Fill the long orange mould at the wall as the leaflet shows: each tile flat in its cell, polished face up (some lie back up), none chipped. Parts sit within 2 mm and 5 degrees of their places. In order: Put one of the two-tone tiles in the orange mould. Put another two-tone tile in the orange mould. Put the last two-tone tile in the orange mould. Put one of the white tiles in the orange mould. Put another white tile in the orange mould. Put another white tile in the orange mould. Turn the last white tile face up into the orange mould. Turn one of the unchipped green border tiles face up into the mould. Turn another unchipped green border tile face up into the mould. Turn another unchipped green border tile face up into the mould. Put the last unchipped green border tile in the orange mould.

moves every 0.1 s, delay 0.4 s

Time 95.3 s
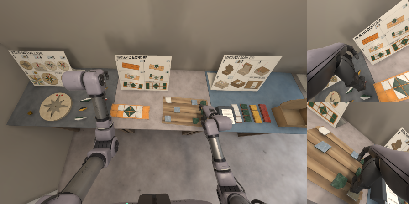C568 R592696299499600500506500600032t515514610i524579611m505543574r489540566l473538560e587649194 L433639330500600500503500400035t515488614i524419615m505456574r489460566l473462560e448641246 E498568

R501513499 Lt501491497i500508497m500500497r500500497l500500498
Lt500502500i500498500m500500501r500500501l500500501
Lt499504497i500496498
R500500500 Lt499508499i501491500
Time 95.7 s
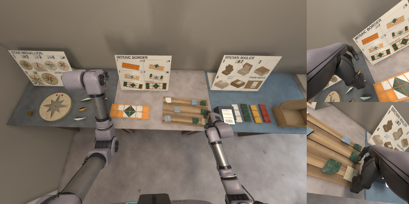C568 R604706291500600500527501596032t515514610i524579611m505543574r489540566l473538560e592646187 L433639330500600500503500400025t515482612i523426612m505456573r489460565l473462558e448641246 E498568

hold
hold
Lt500501501
hold
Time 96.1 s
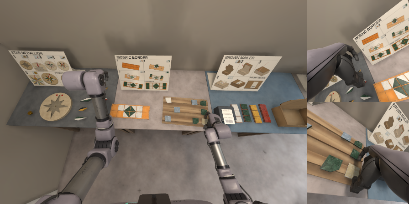C568 R605710290500600500528500596032t515514610i524579611m505543574r489540566l473538560e591646188 L433639330500600500503500400025t516481610i523426611m505457573r489460565l473462559e448641246 E498568

R500502500500501500500
R502510500
R502519499501501500500
R501519499
R500513500
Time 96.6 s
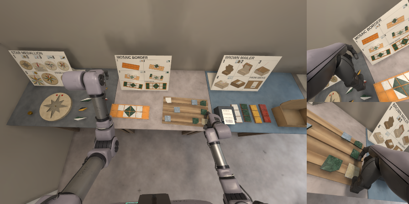C568 R605710290500600500528500596032t515514610i524579611m505543574r489540566l473538560e590647188 L433639330500600500503500400031t515485610i524421611m505456574r489460566l473462559e448641246 E498568

R500506501
hold
hold
hold
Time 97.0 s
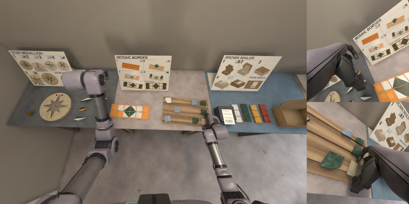C568 R605716290500600500529500596032t515514610i524579611m505543574r489540566l473538560e588648189 L433639330500600500503500400031t515485610i524421611m505456574r489460566l473462559e448641246 E498568

Rt500504499i500496499
Rt500505499i499495499
hold
Rt500503499i500496500
Rt500501499i500496499
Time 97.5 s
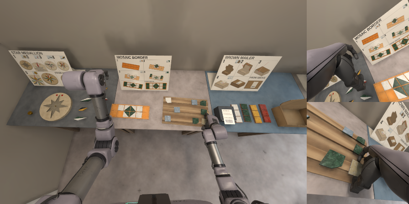C568 R605718290500600500529500596032t515514610i524579611m505543574r489540566l473538560e587648189 L433639330500600500503500400031t515485610i524421611m505456574r489460566l473462559e448641246 E498568

Rt500504498i499494498m500500498r500500499l500500498
R501493499m500500497r500500497 L502501499502501498500
R501480500t501506499i500494498m500500497l500500497 L507503497504503495500
R495468501499500502500t501507499i499493498m500500497r500500497 L512505494507505492500
R484461505498500507500i499492498m500500497r500501497l500500498 L515507493510506490500
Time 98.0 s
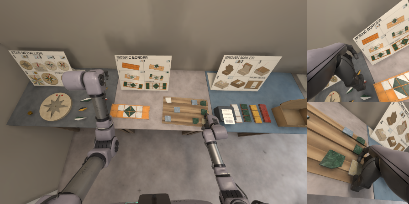C568 R605718290500600500529500596026t515517609i523574610m505543574r489540566l473538560e587648189 L433639330500600500503500400031t515485610i524421611m505456574r489460566l473462559e448641246 E498568

R474464507497499512500t501508499m500500497l500500498 L516508492511507488500
R465472510497498516500t501509498i499491497m500500497r500501498l500500498 L517508492512508487500
R460480511496498518500t501510498m500500497r500501498l500500498 L517508492512508487500
R458483512496498519500i499490496m500500497r500501498l500501498 L517509492512507487500
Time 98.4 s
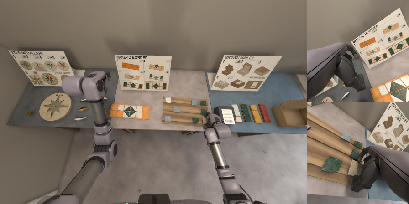C568 R603707291498600500529501596026t515517609i523573610m505543571r489540562l473538557e590647187 L437640329509599508498508400031t515485610i524421611m505456574r489460566l473462559e446643241 E498568

R459483513496498519500t502511498i499489496r500501498 L518509492512507487500
R459483513496498519500t502512497m500501498r500501498l500501498 L518509492512508486500
R458482513496498519500 L517509492512508486500
R457483512496498519500 L517509493512508487500
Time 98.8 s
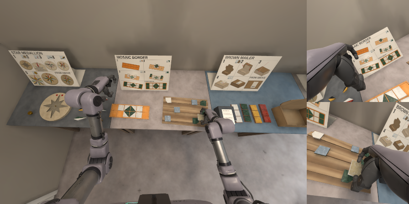C568 R587696295475597495525512596026t515517609i523573610m505543567r488541559l473538554e592647191 L445644326528593523490526404031t515485610i524421611m505456574r489460566l473462559e440649227 E498568

R458483512497498519500m500501498r500500499l500501499 L518510493512508487500
R459484512497498519500 L518509493512508487500
R458484512496498519500 L517510493512508486500
R458484512496498519500 L517510493512508487500
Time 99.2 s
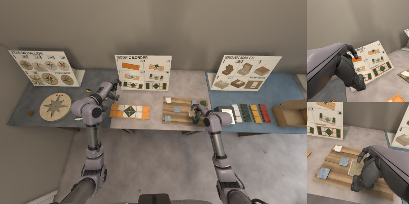C568 R568688300450586488518524596026t515517609i523573610m505544565r488543557l473539552e587649199 L453647323548581534486545412031t515485610i524421611m505456574r489460566l473462559e434652213 E498568

R458484512496498519500 L517510493512507487500
R458484512496498519500 L518510494512508487500
R458484512497498519500 L518511494511508487500
R459485512497498518500 L517510494511508487500
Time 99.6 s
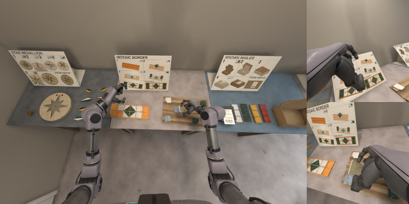C568 R549681304428568482507532594027t515517609i523573610m505545563r488543556l472540551e580651207 L462651320566564540487562423031t515485610i524421611m505456574r489460566l473462559e430652204 E498568

R459485511496499518500 L518510494512508487500
R458484511496499518500 L518509495512508487500
R457484512497498519500 L518510495512508487500
R458485511497498518500 L518509495512508487500
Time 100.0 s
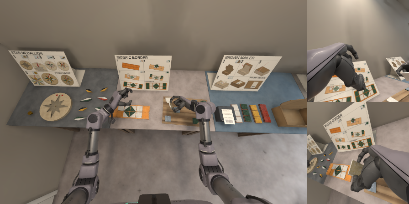C568 R530673309413544477494537593027t515517609i523573610m505545563r488543556l472540551e571652215 L471654317581542541492576436031t515485610i524421611m505456574r489460566l473462559e427651202 E498568

R463487510497499516500 L521509496512508488500
R470490508497499512500 L526509498511507489500
R482494505498500508500 L529506501508506491500
R492497502 L529503505504504495500
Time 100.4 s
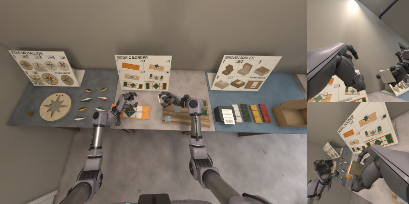C568 R511665314405517472481539590027t515517609i523573610m505545563r488543556l472540551e560652222 L479658315591519536501587451031t515485610i524421611m505456574r489460566l473462559e430652208 E498568

L521501505
hold
L501500500
hold
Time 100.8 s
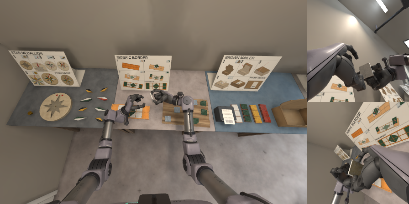C568 R500660317404500471473539588027t515517609i523573610m505545563r488543556l472540551e552651226 L490660314596500530511592463031t515485610i524421611m505456574r489460566l473462559e439651220 E498568

hold
L508500504501500501500
L515500507
L515499507
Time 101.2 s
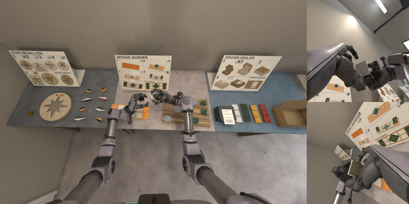C568 R500660317404500471474539588027t515517609i523573610m505545563r488543556l472540551e551651226 L494660315596500529511592463031t515485610i524421611m505456574r489460566l473462559e443651223 E498568

L511500504
L505500501
hold
hold
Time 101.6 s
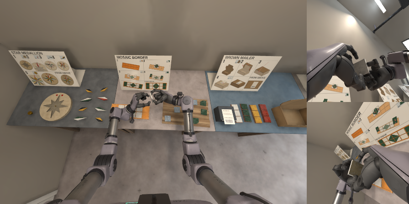C568 R500660317404500471474539588027t515517609i523573610m505545563r488543556l472540551e551651226 L498660317596500529511593464031t515485610i524421611m505456574r489460566l473462559e445650225 E498568

Lt500499498i500502499
Lt500495498i499505499
hold
Lt500496500i499504500
Lt500496500i500499500
Li500504499r500500499
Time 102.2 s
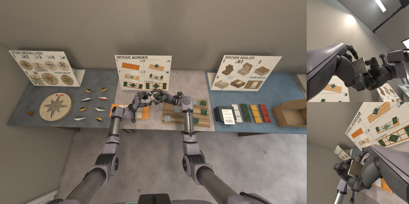C568 R500660317404500471474539588027t515517609i523573610m505545563r488543556l472540551e551651226 L500660317596501529510593464031t515485610i524422611m505456574r489460566l473462559e447650226 E498568

R500500500 Lt501492498i500508497m500500497r500500497l500500498
Lt501490497i499512496
Ri499488495 Lm500500497r500500497l500500497
Lt501489497m500500497r500500497
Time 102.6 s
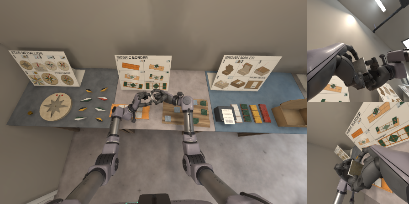C568 R500660317404500471474539588027t515517609i523573610m505545563r488543556l472540551e551651226 L500660317596501529510593464026t515481609i524424610m505456574r489460566l473462559e447650226 E498568

Lm500500497l500500498
Lm500500497r500500497l500500498
hold
Rt502509498i499491496 Lm500500497r500499497l500500498
R500501500t501503500i500497499
Rt500499500i500501500 L500501501m500500497r500499497l500499498
